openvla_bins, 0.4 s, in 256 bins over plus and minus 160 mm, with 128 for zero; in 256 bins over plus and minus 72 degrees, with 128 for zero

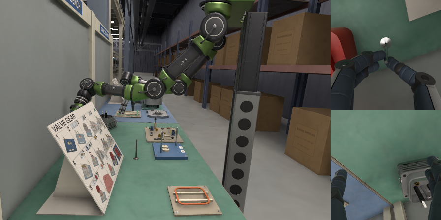R -265 4 1528, -17 97 19, -39 11 -91, 126, tips 0 -75 146, 12 74 147, -12 74 147. L -428 116 1082, -6 98 19, -37 16 -91, 4, tips 0 8 144, 12 -8 144, -12 -18 147. Base. Camera 437, 6 -98 -19

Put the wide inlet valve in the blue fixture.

128 128 128 128 128 128 255 128 128 128 128 128 128 128 128 128 129 111 124 128 128 128 0 128 128 128 128 128 128 128 128 128 128 128 128
